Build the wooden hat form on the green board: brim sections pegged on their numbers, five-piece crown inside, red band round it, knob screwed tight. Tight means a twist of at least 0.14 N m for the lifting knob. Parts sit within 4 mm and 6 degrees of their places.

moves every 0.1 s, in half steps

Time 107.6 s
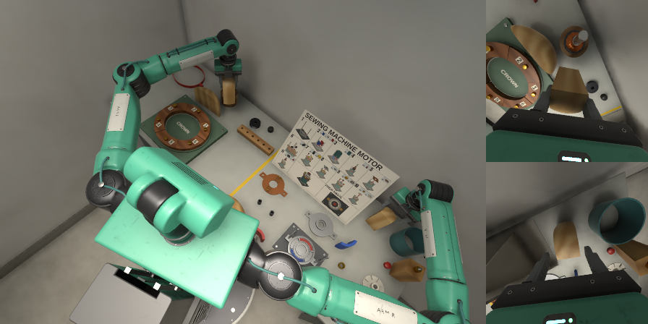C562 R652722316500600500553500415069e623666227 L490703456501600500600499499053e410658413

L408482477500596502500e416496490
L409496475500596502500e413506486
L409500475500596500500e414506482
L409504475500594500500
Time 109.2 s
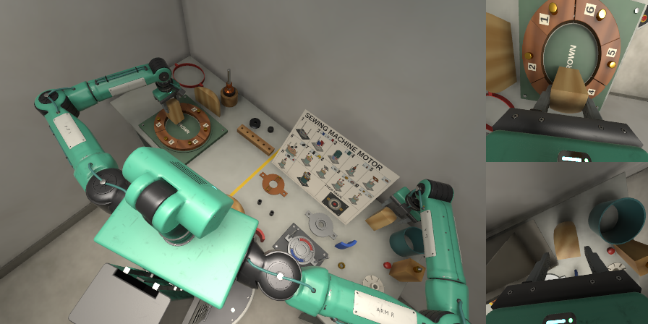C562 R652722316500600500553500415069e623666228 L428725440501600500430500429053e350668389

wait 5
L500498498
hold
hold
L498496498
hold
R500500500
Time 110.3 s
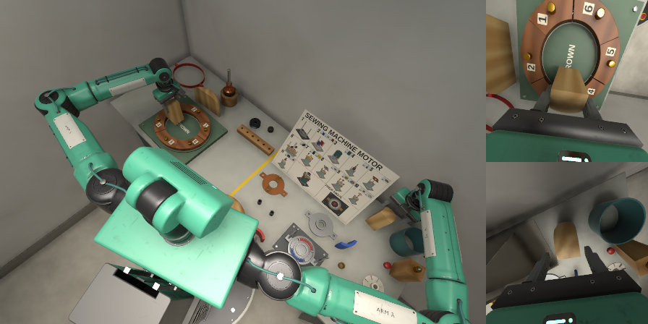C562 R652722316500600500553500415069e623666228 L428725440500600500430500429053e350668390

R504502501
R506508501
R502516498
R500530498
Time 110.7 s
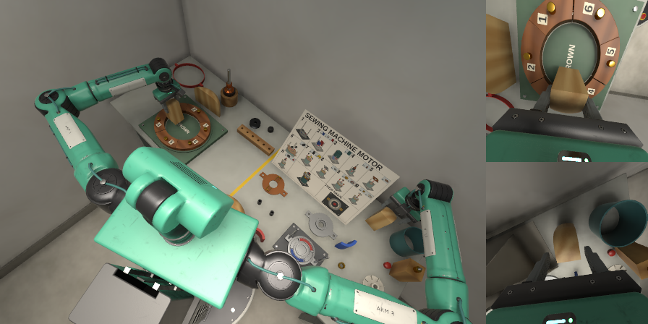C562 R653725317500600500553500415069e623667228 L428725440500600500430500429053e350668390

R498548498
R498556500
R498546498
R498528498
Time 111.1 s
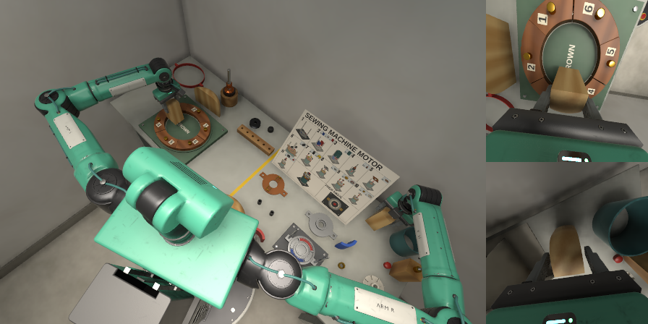C562 R653735317500600500553500415069e623667229 L428725440500600500430500429053e350668390

R498510498 L498498498
hold
hold
hold
L498500500
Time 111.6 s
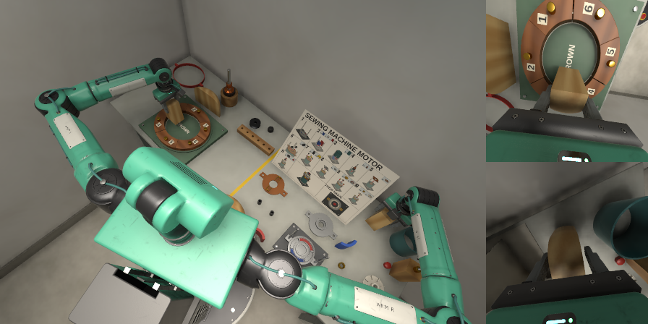C562 R653737316500600500553500415069e623667229 L428725440500600500430500429053e350668389

L498502502
L498506502
L500508500
L498510498
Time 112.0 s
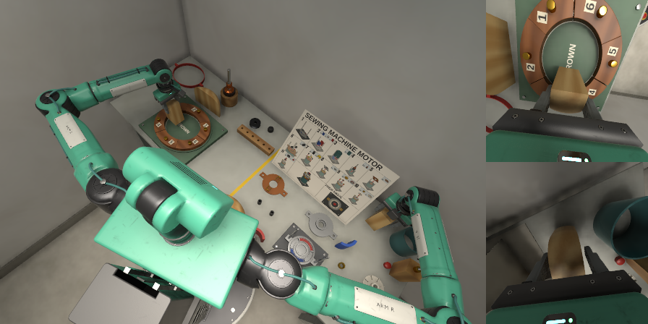C562 R653737316500600500553500415069e623667229 L428727441500600500430500429053e350669390

L498510498
L498508500
L498506502
L496506501
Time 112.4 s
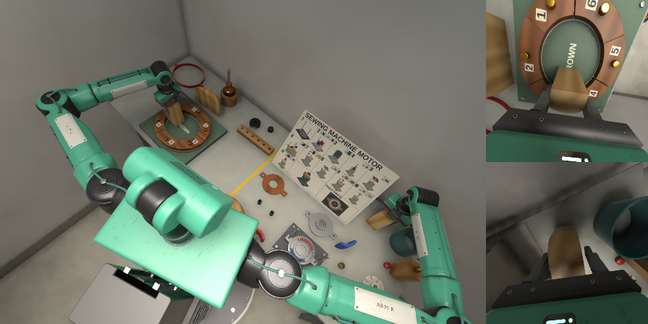C562 R653737316500600500553500415069e623667229 L427729441500600500430500429053e350669390

L496506499
L496506499
L496506499
L496506501
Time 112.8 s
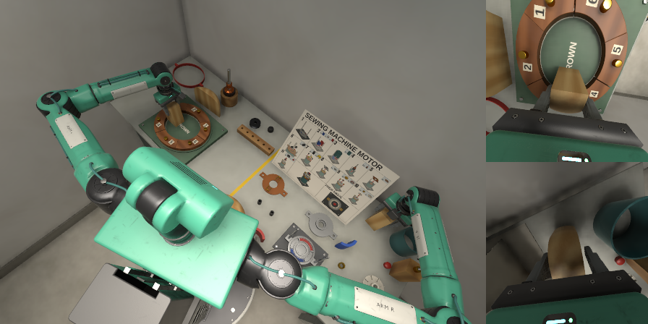C562 R653737316500600500553500415069e623667229 L427731441500600500430500429053e350670390

L498506502
L498506500
L498506498
hold
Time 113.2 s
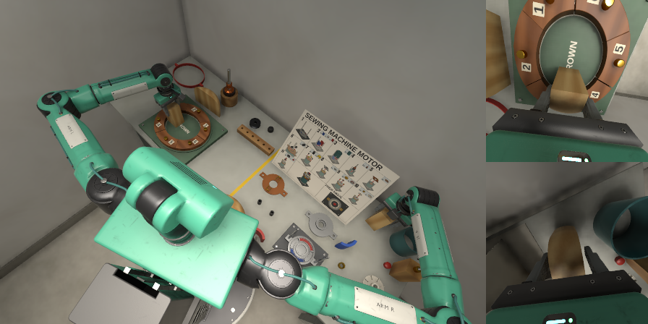C562 R653737316500600500553500415069e623667229 L427732442500600500430500429053e350670390

hold
L498498498
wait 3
R498498500500500500460 L498498500500500500512
R498498500500500500460
R498498498500500500460
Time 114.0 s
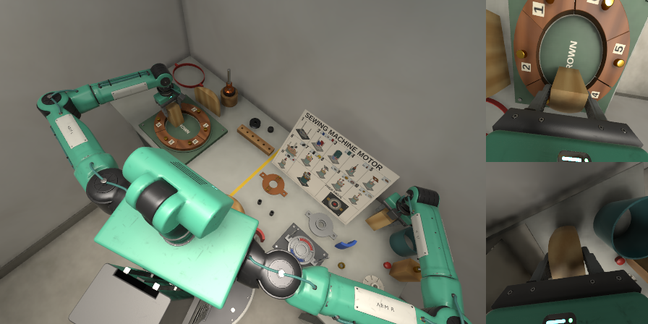C562 R653737317500600500553500415053e623667229 L427732442500600500430500429065e350670390

R498498498500500500460
R498496498500500500490 L500492498
R498488500500500500490 L500464498
R497476495500500500490 L498434498
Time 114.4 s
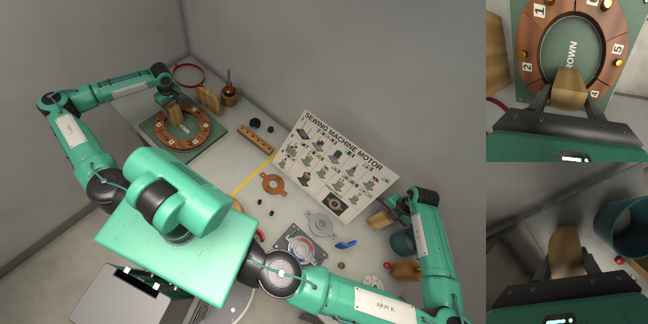C562 R653736316500600500553500415053e623667229 L427730442500600500430500429065e350670390

R489458480 L496418497
R476442458 L498424498
R452436431 L498454498
R431438414
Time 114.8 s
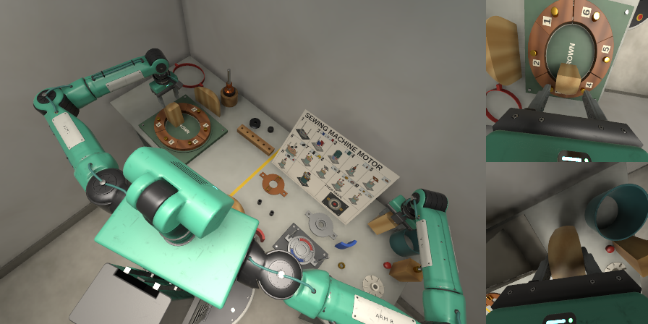C562 R648726308500600500553500415053e620668219 L427715442500600500430500429065e350666390

R417438414
R407438426e455520426
R396440445e464518446 L498500500
R389446462e474516463
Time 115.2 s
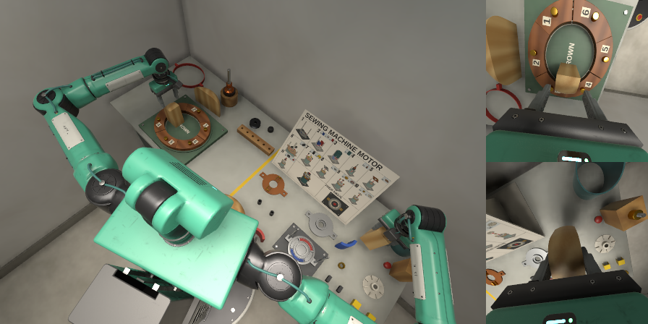C562 R629713293500600500553500415053e610672203 L427715441500600500430500429065e350667390

R384460479e486510484
R385476496e498502498
R400490506e509498509
R421496510
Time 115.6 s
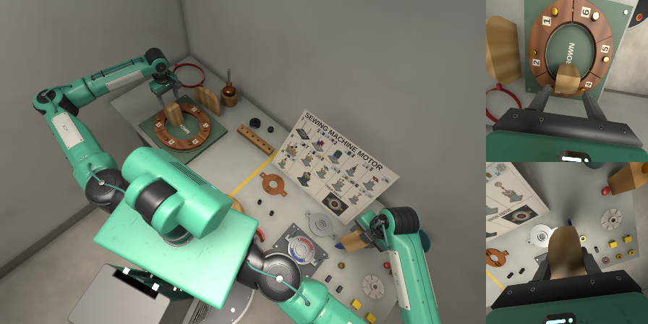C562 R606708292500600500553500415053e608673201 L427715442500600500430500429065e350666390

R448498508
R471498505
R488498502
hold
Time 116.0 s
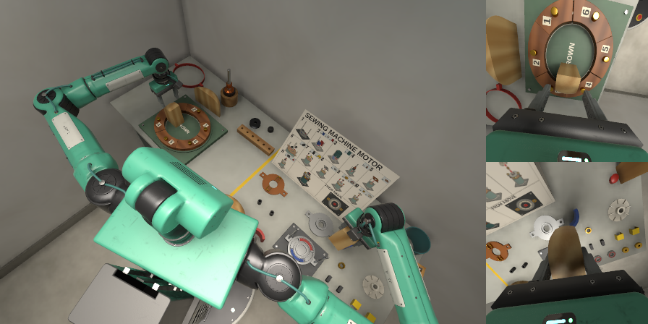C562 R599708293500600500553500415053e610672203 L427715442500600500430500429065e350666390

R498498500
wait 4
R500498498
hold
hold
R498498500
B502505504
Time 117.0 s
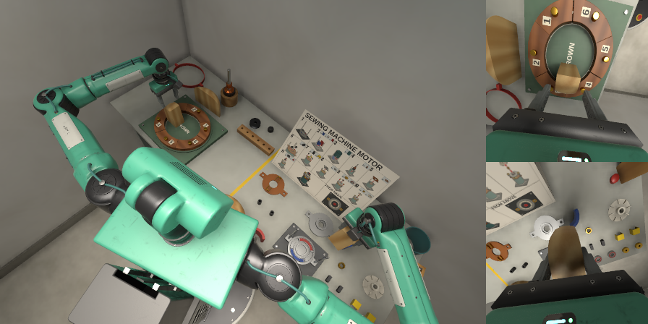C562 R599708293500600500553500415053e610672203 L427715442500600500430500429065e350666390

B507516514
B514531526
B519543536
B521548541
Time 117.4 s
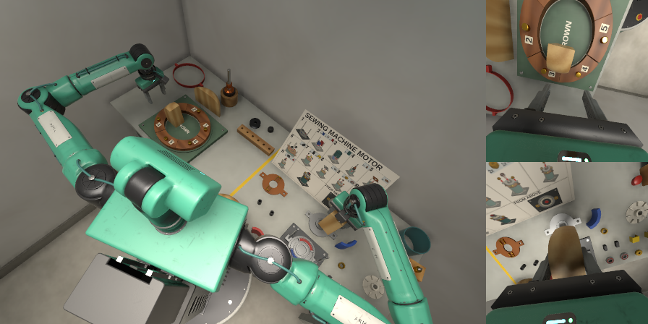C562 R589708312499600500559500419053e606672223 L407715448500600500435499424065e334666391

B520547540
B517539534
B511525523
B504510510
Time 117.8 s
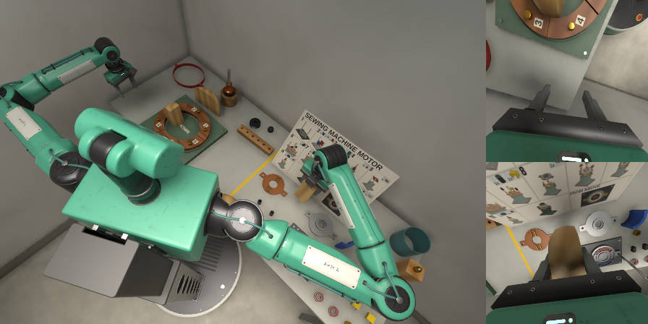C562 R570708338500600499566499425053e598672250 L376716455501600499443500418065e310666390

hold
hold
hold
hold
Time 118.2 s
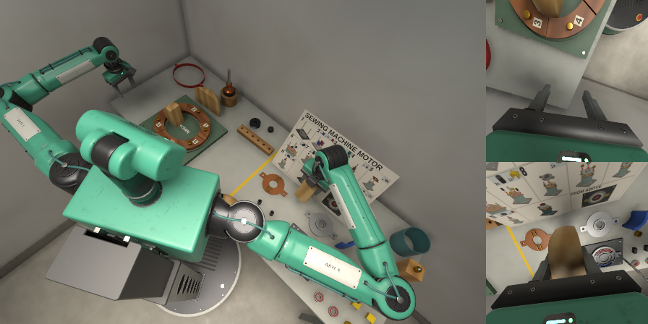C562 R572708337499600500566500425053e598672250 L377715454500600500443500418065e310666390

R496496501
hold
hold
R485498508500506500500
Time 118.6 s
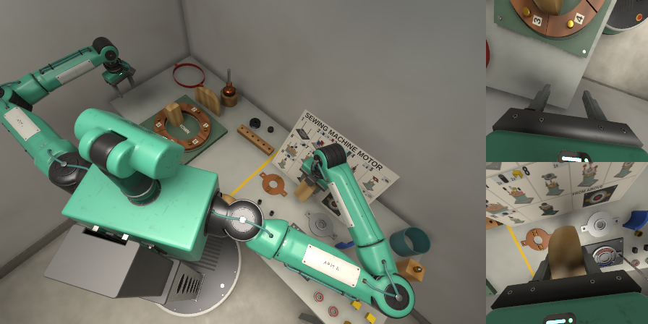C562 R571708338500600500566500425053e598672251 L376715455500600500443500418065e310666390

R464498523500512500500
R436498542500520500500
R413496559500530500500
R398496568500534500500
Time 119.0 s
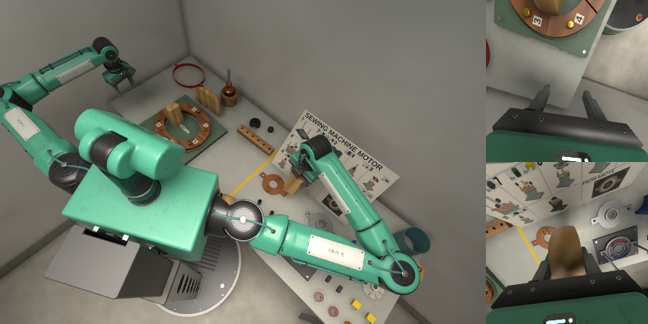C562 R559708347500600500555500416053e604668267 L377715454500600500443500418065e310666390

R391498571502536500500
R391498573502538500500e510460676
R391496571502538502500e492456675
R391496571502538502500
